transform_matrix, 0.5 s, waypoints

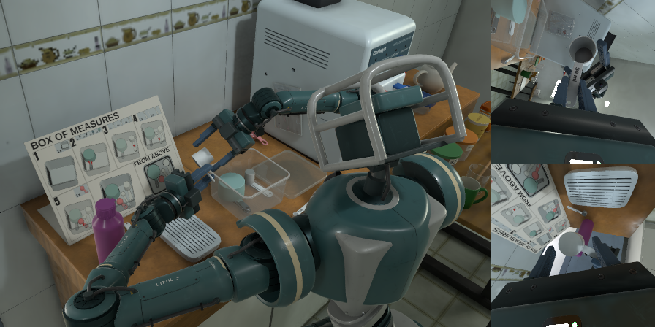R 452 141 263, 24 67 -70, -86 -19 -47, 71. L 397 167 251, 39 -92 8, 17 16 97, 19. Base. Camera -406 597 956, 67 -45 -59, -52 -85 6
right matrix: 0.446 -0.862 0.242 0.452 -0.721 -0.186 0.667 0.141 -0.530 -0.472 -0.704 0.263; gripper: 0.071
left matrix: 0.904 0.166 0.395 0.397 0.371 0.156 -0.915 0.167 -0.214 0.974 0.080 0.251; gripper: 0.019
base: 0.000 0.000 0.000

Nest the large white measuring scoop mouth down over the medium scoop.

right matrix: 0.445 -0.862 0.242 0.452 -0.722 -0.185 0.667 0.141 -0.531 -0.471 -0.705 0.263; gripper: 0.035
left gripper: 0.010
